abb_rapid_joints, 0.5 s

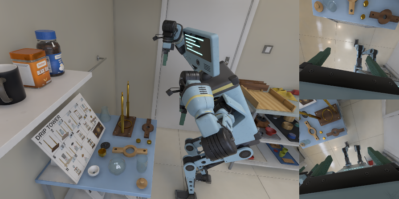R joints 170 9 -84 68 -51 115 -109, 431 -26 463, 0 0 -100, 0 -100 0, 110. L joints 153 76 -72 135 129 -114 69, 297 320 283, 0 0 -100, 0 -100 0, 110. Torso joints 271. Base. Camera 383 1046 754, 11 -87 -48, -98 -16 7
T_ROB_R: MoveAbsJ [169.8,8.8,-83.8,68.4,-50.6,115.1,-108.7], vmax, fine, tool0;
T_ROB_R: g_MoveTo 110.0;
T_ROB_L: MoveAbsJ [152.9,75.8,-72.0,135.1,129.2,-114.1,69.1], vmax, fine, tool0;
T_ROB_L: g_MoveTo 110.0;
Set_torso [271.3];
Set_base [0.0,0.0,0.0];

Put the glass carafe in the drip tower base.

T_ROB_R: MoveAbsJ [169.9,8.8,-83.7,68.7,-50.4,115.1,-108.4], vmax, fine, tool0;
T_ROB_L: MoveAbsJ [153.1,75.9,-71.9,135.3,129.4,-114.1,69.3], vmax, fine, tool0;
Set_base [123.7,2.2,3.1];
